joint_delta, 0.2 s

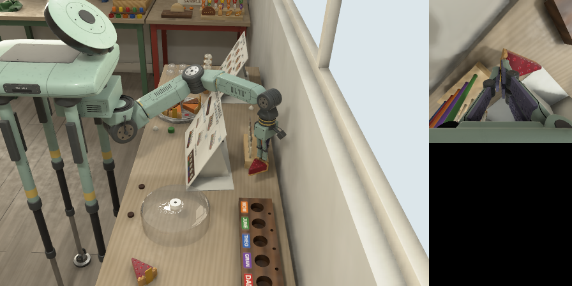R joints -35 113 91 78 68 93 -1, 802 -59 124, 0 0 -100, -67 -74 0, 2. Torso joints 600. Base. Camera 624 -1328 1045, -1 82 -57, 100 3 2

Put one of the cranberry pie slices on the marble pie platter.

R499535462460476557585498 B500500500
